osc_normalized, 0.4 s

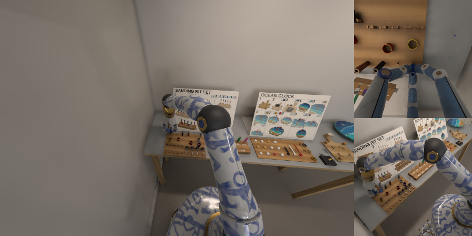R 461 400 901, 0 1 -100, 24 97 1, 9, tips 0 -13 146, 11 6 146, -11 5 146. Base. Camera 15 180 1541, 64 25 -72, 36 -93 0

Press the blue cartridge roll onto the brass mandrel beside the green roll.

[0.058, -0.316, 0.203, 0.000, 0.000, 0.000, 1.00, 0.000, 0.000, 0.000, 0.000, 0.000, 0.000, 0.000, 0.000, 0.000, 0.000, 0.000, 0.000]
